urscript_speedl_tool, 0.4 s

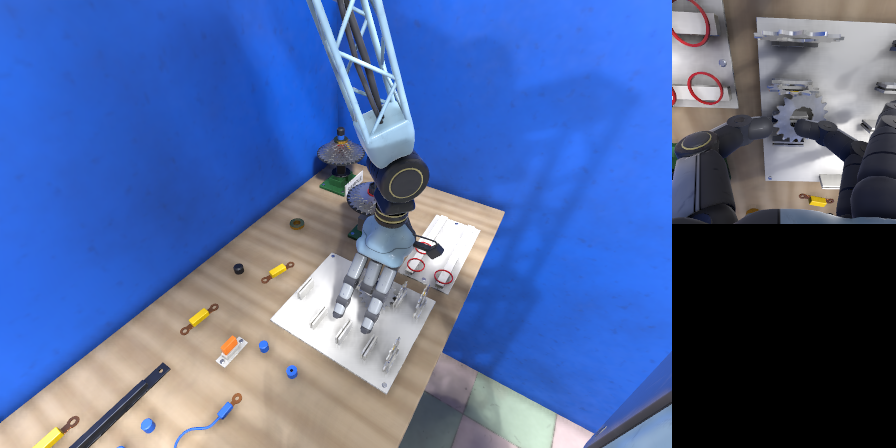R 93 570 465, 0 100 0, -57 0 -82, 24, tips 0 -25 158, 30 122 159, 0 23 160, -30 125 157. Camera 597, -1 66 75, 100 1 0

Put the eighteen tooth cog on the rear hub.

speedl(in_tool([-0.001, 0.000, 0.008, 0.00, 0.00, 0.00]), a=5)
rq_move(214)
set_thumb([0.000, 0.000, 0.000])
set_index([0.000, 0.000, 0.000])
set_middle([0.000, 0.000, 0.000])
set_ring([0.000, 0.000, 0.000])
